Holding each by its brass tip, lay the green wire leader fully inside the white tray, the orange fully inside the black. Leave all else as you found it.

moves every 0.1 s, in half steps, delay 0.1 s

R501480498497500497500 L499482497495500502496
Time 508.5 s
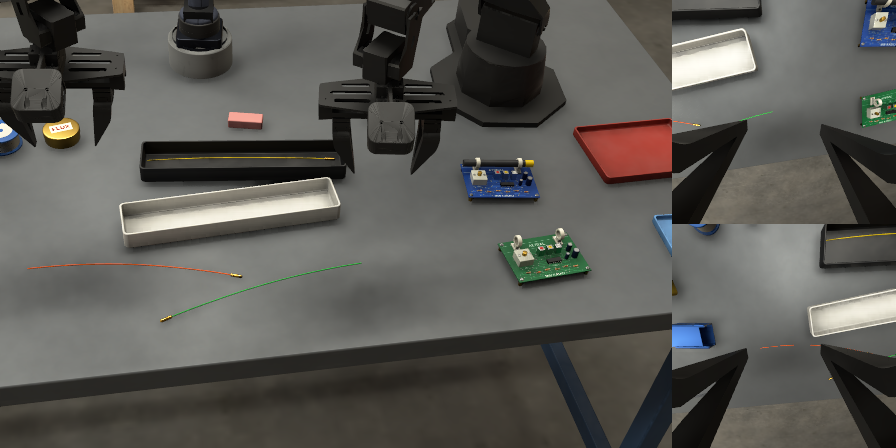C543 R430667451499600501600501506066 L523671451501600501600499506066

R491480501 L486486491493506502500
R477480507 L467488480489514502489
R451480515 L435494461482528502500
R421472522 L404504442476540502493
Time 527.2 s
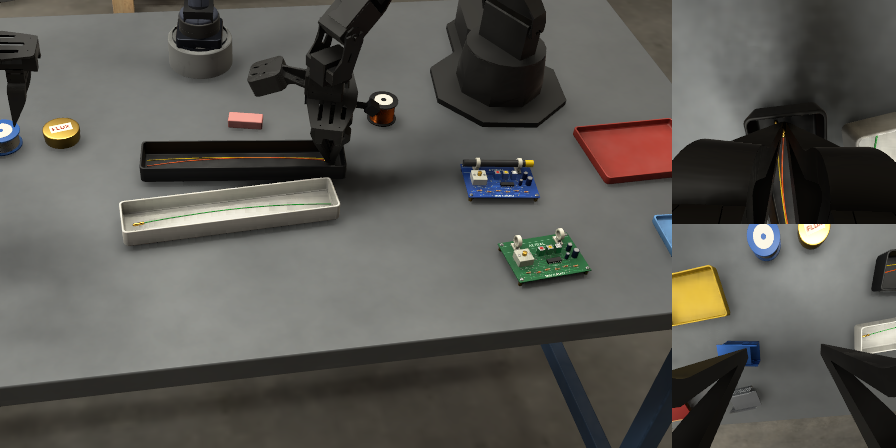C543 R405668459498600502600502506066 L508701493495600503502503400003

L500500500498502499510
L500500500498502499508
hold
L497500501
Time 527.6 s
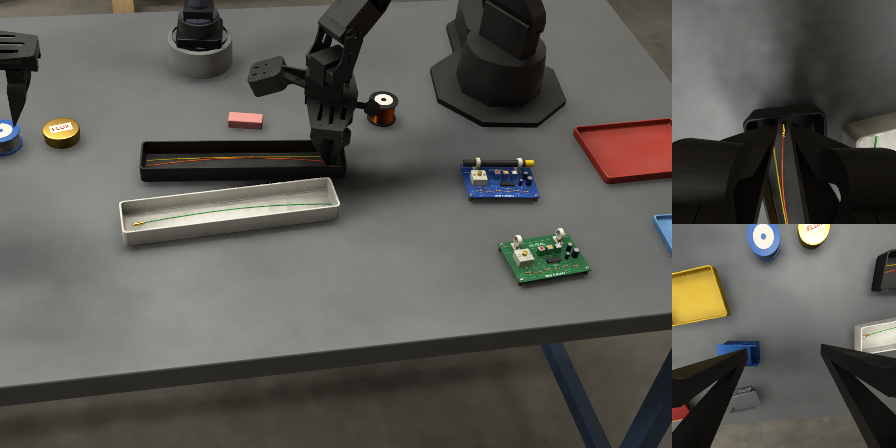C543 R405668459498600502600502506066 L508701493495600503501503400011

L497496501
L496478501
L496456499
L492420497
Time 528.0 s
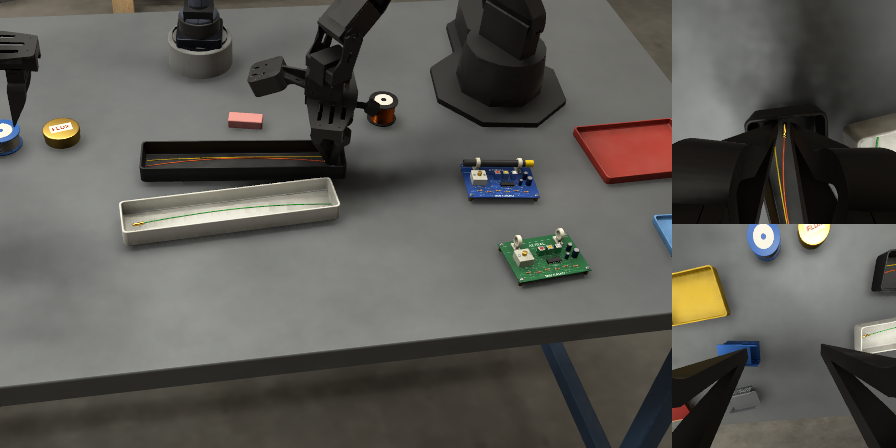C543 R405668459498600502600501506066 L509701493496600503501503400011

L487382494496500505519
L486356493
L487348494
L491362495
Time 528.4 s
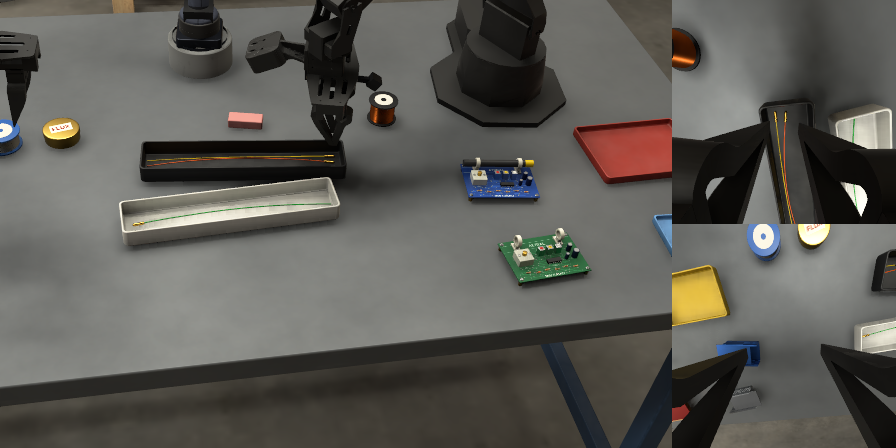C543 R405668459498600502600501506066 L508689493498600505501505400029

L492382497
L494414498
hold
hold
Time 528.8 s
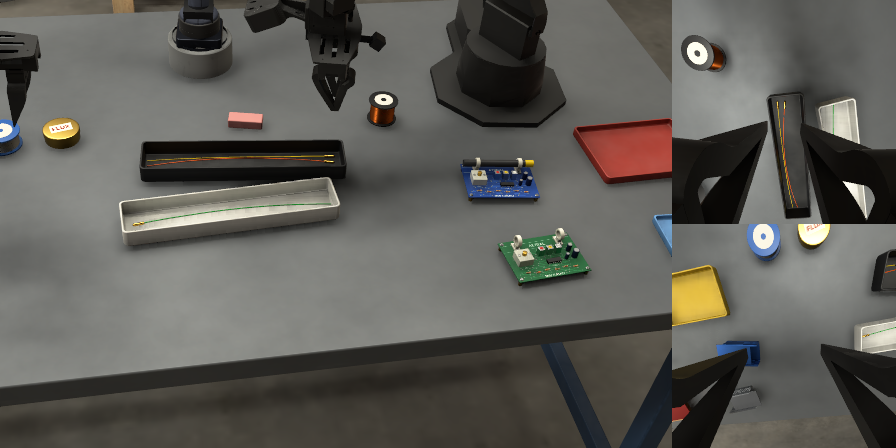C543 R405668459498600502600501506066 L508675493498600505501505400030

hold
hold
hold
hold
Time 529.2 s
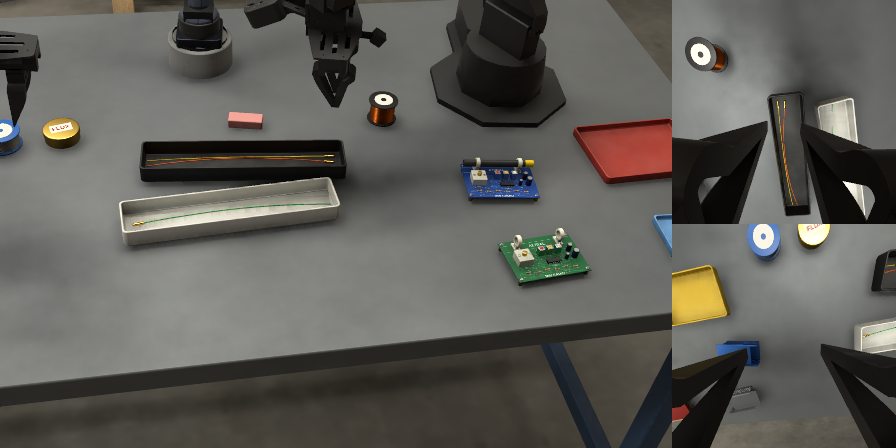C543 R405668459498600502600501506066 L508675493498600505501505400030

hold
hold
hold
hold
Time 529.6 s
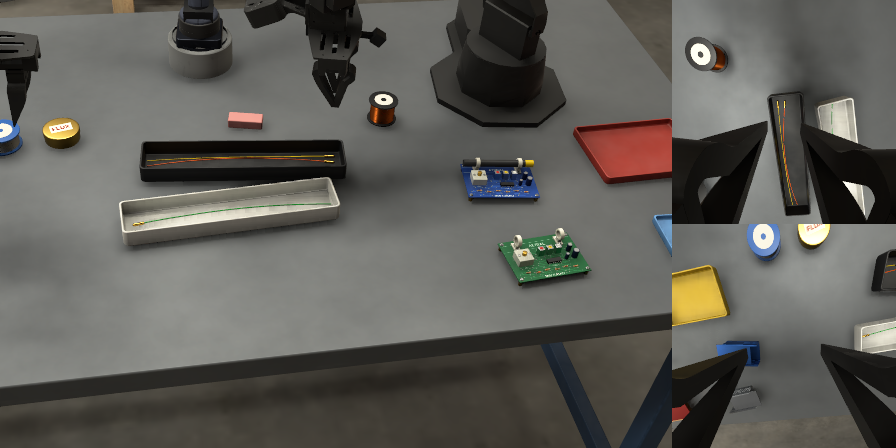C543 R405668459498600502600501506066 L508674493498600505501505400030

done
